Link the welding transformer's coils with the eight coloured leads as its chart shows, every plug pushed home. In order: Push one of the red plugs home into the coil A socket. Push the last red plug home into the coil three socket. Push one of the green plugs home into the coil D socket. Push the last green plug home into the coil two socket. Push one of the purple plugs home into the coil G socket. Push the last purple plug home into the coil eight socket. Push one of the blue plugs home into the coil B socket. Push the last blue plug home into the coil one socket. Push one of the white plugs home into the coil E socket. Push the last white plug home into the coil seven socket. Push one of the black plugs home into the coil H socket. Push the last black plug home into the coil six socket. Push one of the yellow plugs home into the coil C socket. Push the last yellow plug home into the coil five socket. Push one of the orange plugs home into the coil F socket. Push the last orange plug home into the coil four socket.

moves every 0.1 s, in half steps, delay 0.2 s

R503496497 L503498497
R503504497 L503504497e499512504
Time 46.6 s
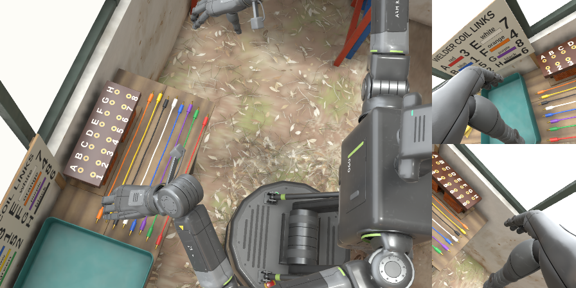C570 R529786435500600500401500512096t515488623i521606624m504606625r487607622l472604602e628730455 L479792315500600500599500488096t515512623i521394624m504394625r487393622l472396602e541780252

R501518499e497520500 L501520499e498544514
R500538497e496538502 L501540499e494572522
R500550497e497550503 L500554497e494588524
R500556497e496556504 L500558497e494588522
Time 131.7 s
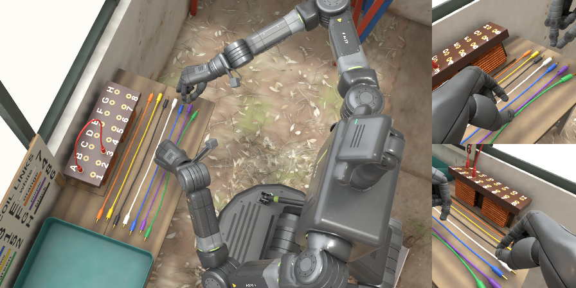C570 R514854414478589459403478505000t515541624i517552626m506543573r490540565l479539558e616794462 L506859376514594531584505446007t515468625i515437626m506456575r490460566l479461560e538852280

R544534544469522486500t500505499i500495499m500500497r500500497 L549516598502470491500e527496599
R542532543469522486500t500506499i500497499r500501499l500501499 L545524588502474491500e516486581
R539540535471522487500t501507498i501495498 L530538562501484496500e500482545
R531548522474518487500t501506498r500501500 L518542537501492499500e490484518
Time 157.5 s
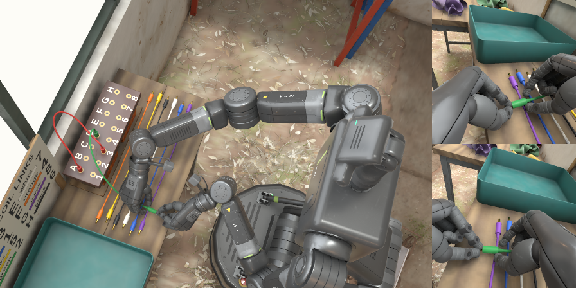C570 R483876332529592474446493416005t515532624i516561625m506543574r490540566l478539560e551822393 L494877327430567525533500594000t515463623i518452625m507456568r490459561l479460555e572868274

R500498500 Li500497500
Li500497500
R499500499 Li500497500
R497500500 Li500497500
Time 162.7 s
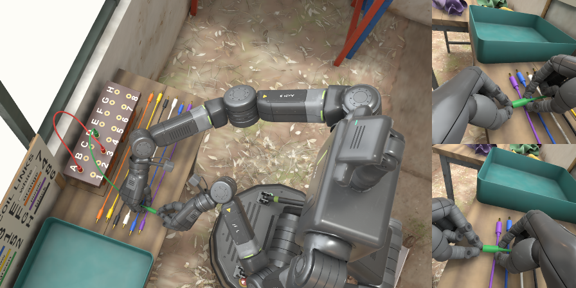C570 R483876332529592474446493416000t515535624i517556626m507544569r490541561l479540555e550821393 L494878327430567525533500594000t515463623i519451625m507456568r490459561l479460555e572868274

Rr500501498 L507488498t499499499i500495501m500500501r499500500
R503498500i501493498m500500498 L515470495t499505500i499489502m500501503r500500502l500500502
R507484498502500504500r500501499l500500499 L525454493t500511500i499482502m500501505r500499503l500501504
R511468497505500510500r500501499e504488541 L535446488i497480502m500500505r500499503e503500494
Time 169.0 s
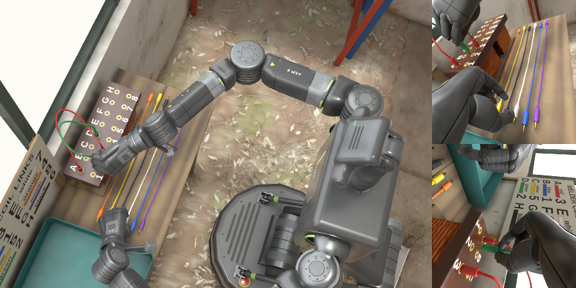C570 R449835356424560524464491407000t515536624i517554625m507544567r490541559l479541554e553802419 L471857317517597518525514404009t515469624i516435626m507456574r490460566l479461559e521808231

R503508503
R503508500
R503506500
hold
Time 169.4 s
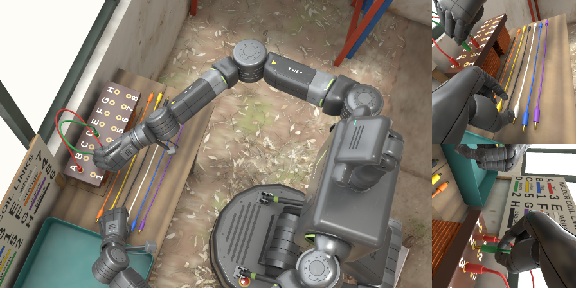C570 R449836357423560521464487407000t515536624i517554625m507544567r490541559l479541554e554803420 L471857317517597518525514404009t515469624i516435626m507456574r490460566l479461559e521808231

hold
R501502501507500495500
R501506501514500494500t501508498i501492497
R501508501518500492500t501509498i501491497m500500498r500501498l500500499
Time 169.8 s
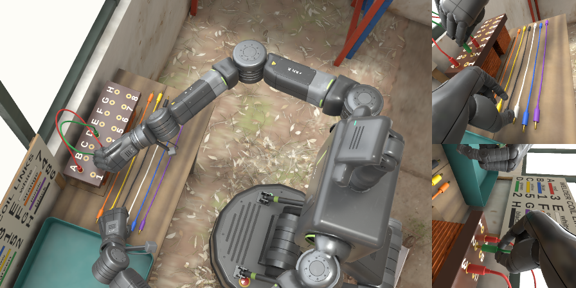C570 R450837357423560522464488407000t514536624i517554625m507544567r490541559l479541554e554803420 L471857317517597518525514404009t515469624i516435626m507456574r490460566l479461559e521808231

R503514503516502491500t502510497i502489496l500501498
R504516504t502513496i502487495m500500497r500501498
R505520507t503515495i503485494m500501498r499501498
R506520511501500499500t503517494i503483493l500500499
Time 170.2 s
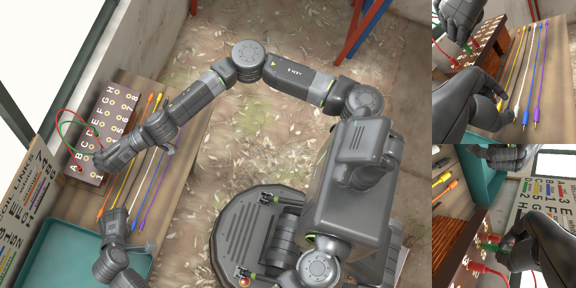C570 R450839357426561528464499407000t514537624i516554625m507544565r490542558l478541552e552799417 L471857317517597518525514404009t515469624i516435626m507456574r490460566l479461559e521808231

R506524511t503519493i504480492
R503524508t503520492i504478491
R499522507t503516494i503481492
Rt503515495i503483493
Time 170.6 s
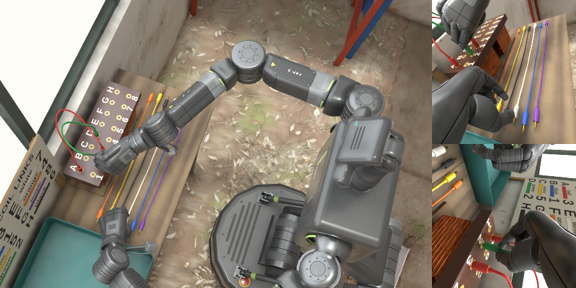C570 R450839357425560528465499407000t513538624i516554626m507545563r489543556l478542551e552800417 L471857316517597518525514404009t515469624i516435626m507456574r490460566l479461559e521808231

Rt502513496i501485494m500499501r500500501l501500501
R505520510t499507498i497492497m500499502r500499502l501499502
R502516510t502508498i501491497m500499504r500499503l501499503
hold
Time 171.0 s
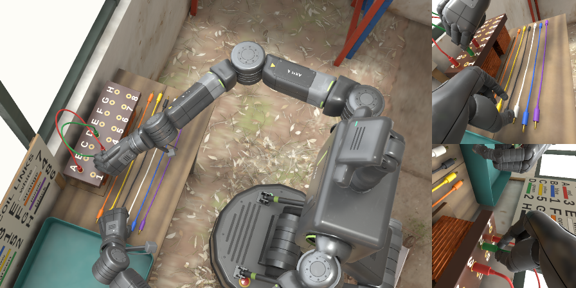C570 R450840357426561528464499407000t514537624i517554626m507545564r490543557l478541552e552800417 L471857316517597518525514404009t515469624i516435626m507456574r490460566l479461559e521808231

R502508507t502506498i501492497r500500502
R503498503t502501499i500498499m500500504r500500502l501499502
R501492501t502496500i500505499m499500506l500499504
Rt501494500i499507499m499500506r500498504l500499504
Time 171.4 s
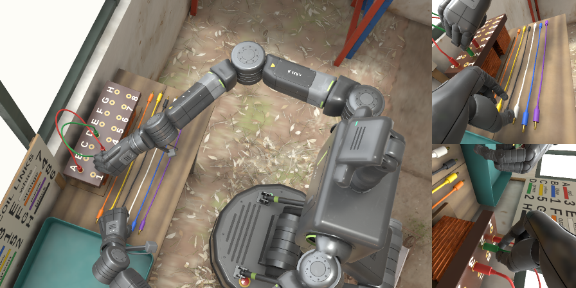C570 R450840357426561528464500407000t514537624i516555626m507544568r490542560l479540555e552800417 L471857317517597518525514404009t515469624i516435626m507456574r490460566l479461559e521808231

R513486498t501496501m500500502r500498505l500499504
R531472490t500496500i499506500m500500502l500500502
R550456486497502500500t501500500i500501501
R569446486494504497500t500501500
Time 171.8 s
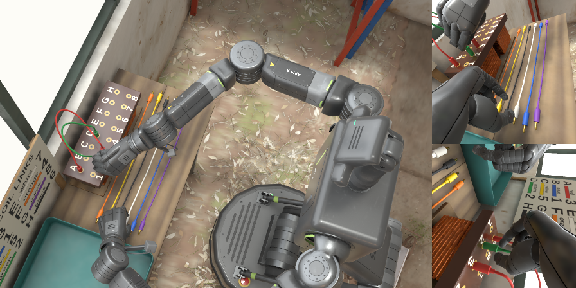C570 R451839357427562529464500407005t515532625i516561625m506544573r490540565l478539559e552799418 L471857317517597518525514404009t515469624i516435626m507456574r490460566l479461559e521808231

R572454500488508495500t500501500l501500500
R564476525480514490500e529500545
R549498547472520486500
R541508556468522485500
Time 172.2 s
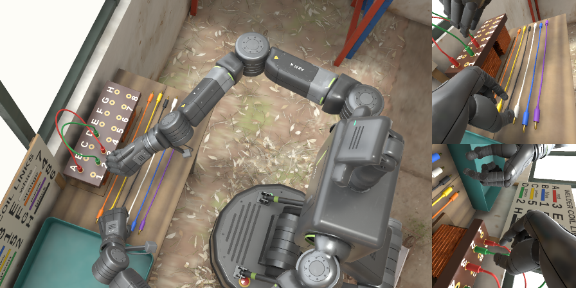C570 R463830355429564528460496408005t515532624i516561626m506544575r490540566l479539560e557798426 L471857317517597518525514404009t515469624i516435626m507456574r490460566l479461559e521808231

R538510556468522485500
R538512556468522485500
R540510554469522486500
R540510557469522486500
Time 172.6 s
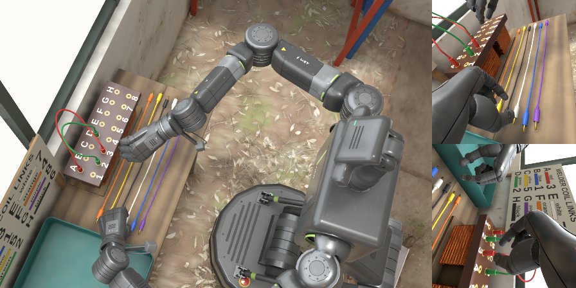C570 R472832366440577523446482417005t515532624i516561626m506544575r490540566l479539560e565803435 L471857317517597518525514404009t515469624i516435626m507456574r490460566l479461559e521808231

R540510557469522483500
R540512557469522483500
R540514557469522486500e553510537
R540516557469522486500
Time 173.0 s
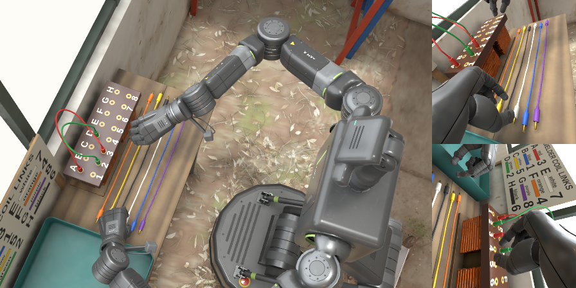C570 R481836377452587512431472433005t515532624i516561626m506544575r490540566l479539560e575806443 L471857317517597518525514404009t515469624i516435626m507456574r490460566l479461559e521808231

R538516556469522486500 L509498516500496500500i500502499
R540518557468522485500 L522498541500486497500t500495499i500506498m500500498r500500498l500500499
R540520557468522485500t500505500i501494500 L535500569500478494500t499500500i500501500m499500500r499500500l500500501
R540520557469522486500 L546500590501470493500t500497499i500503499m500500499r500500499l500500499
